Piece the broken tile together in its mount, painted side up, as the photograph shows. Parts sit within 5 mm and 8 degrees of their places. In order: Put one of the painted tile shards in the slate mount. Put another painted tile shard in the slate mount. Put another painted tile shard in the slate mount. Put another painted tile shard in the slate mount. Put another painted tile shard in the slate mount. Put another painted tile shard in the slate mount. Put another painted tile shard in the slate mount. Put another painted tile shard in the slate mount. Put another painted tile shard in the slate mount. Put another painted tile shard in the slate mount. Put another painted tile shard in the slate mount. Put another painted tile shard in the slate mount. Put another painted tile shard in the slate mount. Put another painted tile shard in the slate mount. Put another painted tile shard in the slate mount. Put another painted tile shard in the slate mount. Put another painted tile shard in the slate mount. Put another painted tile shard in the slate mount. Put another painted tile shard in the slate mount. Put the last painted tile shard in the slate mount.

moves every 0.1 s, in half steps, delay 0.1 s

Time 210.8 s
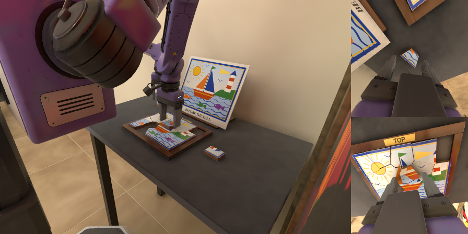C526 R492587411500600500571500429067e504461368 L480587476500600500400500497070e401503477

hold
hold
hold
R499500498
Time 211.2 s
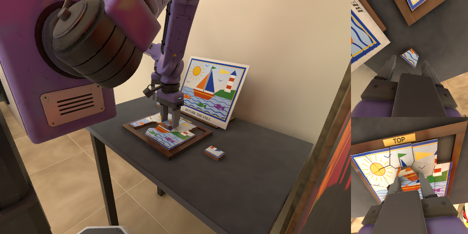C526 R492588411500600500571500429050e503462368 L480587476500600500400500497070e401503477

R499492498
R497482499500500500490
R486478502500504500500
R467480504500506500500
R438486509500512500500
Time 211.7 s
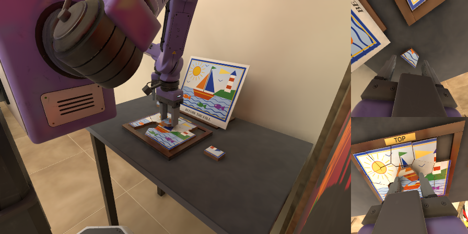C526 R490585411500600500570500428050e502460367 L480587475500600500400500497070e401503477

R419492511500516500500e445488525
R419500511500518500500e444494528
R433508507500514500500
R458510504
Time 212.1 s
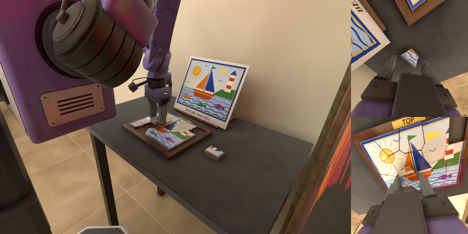C526 R478584413500600500563500423050e493458371 L480587476500600500400500497070e401503477

R477510502501504502500
R489506501501502502500
R496504500
hold
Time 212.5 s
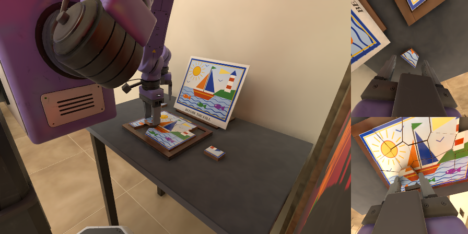C526 R475586413500600500562500421050e491459373 L480587476500600500400500497070e401503477

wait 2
R498500496500502500500 L500504500
R496500495 L503506501
R495504494499504498500 L503510501
R496508495 L500512500
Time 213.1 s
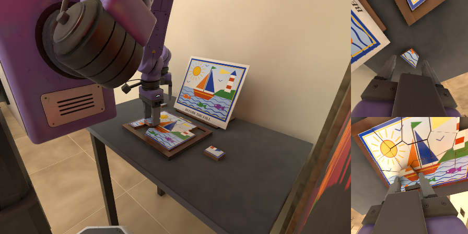C526 R474586413500600500561500421050e490459373 L480588476500600500400500497070e402503477

R497512497 L500516500
R499514498 L500518500
R499512498 L500518500
R500508500 L500516500
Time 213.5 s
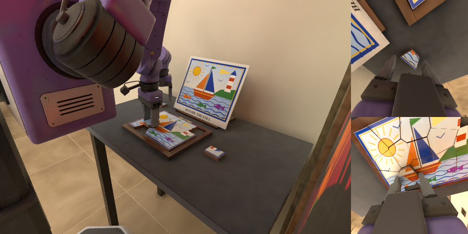C526 R474588412500600500560499420050e489460375 L480590476500600500400500497070e402504477

L500514500
R500504500 L500512500
R500504500 L500510500
R500506500
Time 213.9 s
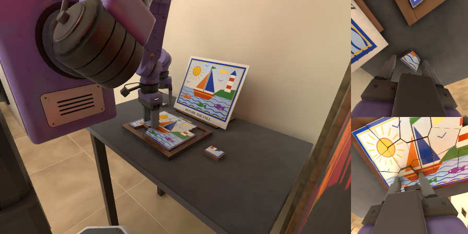C526 R474589412500600500560499420050e488460375 L481592476500600500400500497070e403505477

L500504500
R500504500500500500510 L500504500500502500478
R500502500500500500508
hold
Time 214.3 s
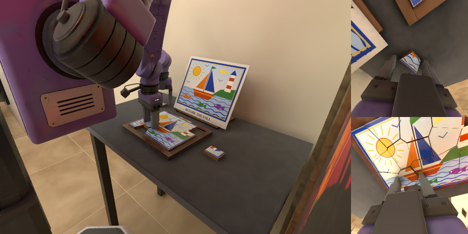C526 R474590412500600500560499420059e488461376 L481593476500600500400500498054e403506477

hold
L500500500
R500494500 L500492500500500500492
R502486499 L499482498500498500500
R510480498 L494468492500490500500
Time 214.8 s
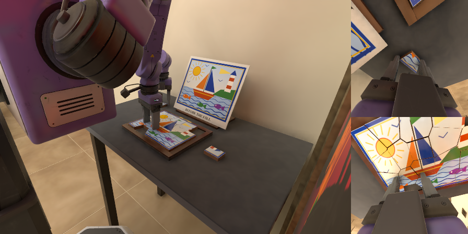C526 R474589412500600500560499420058e488460375 L481593476500600500400500498053e403505477

R522478495 L490460483500478500500e488476503
R542478490500498500500 L485456467500460500500e486468502
R560482486500496500513 L483456453500444500500e485460500
R579486481 L480464437500424500500e491450495
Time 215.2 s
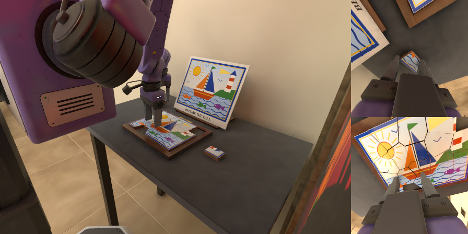C526 R478586412500600500560499420058e493458371 L479587473500600500401500484053e400500477

R592490476500496500500 L479474424500410500500e500450491
R600496468500496500500 L480488417498402501500e511452486
R600498463 L484494413498398501500e520454482
R597500458500496500500 L488498411498398501500e529452476
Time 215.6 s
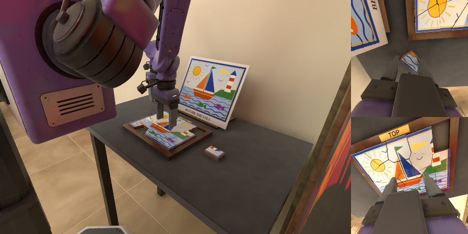C526 R493584408500600500562500422071e503458364 L476583461501600500421501439053e401492476

R594500455500496500500 L490500410498396501500e537452470
R588500447500496500500 L490500410500396500500e540454467
R585498441499496498500 L491498412500396500500e542450461
R580498435499496498500 L491498412500396500500e544452458
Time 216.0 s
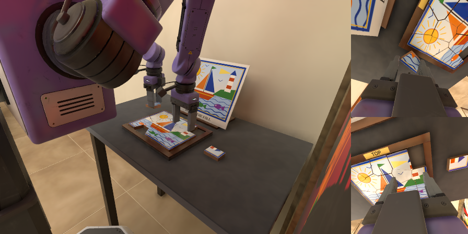C526 R508584400500600500564500423071e513459354 L474583446501600500468501405053e407484470

R578500429499496498500 L489500413498396501500
R573500423499496498500e535502422 L488500411498396501500
R569500420500496500500e531504418 L486500412498396501500
R560502424500496500500e527506424 L482500412500398500500
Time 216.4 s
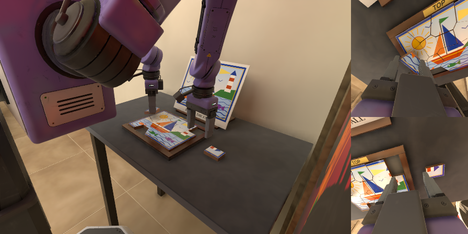C526 R521584389500600500566500425071e519459341 L473583431500600500526500403053e415475462

R549506434500496500500e519506441 L478500413500396500500
R536510448e515506460 L474500415500396500500
R527512463499498498500e511506475 L472500418498398501500
R516510477 L471502427497408499500
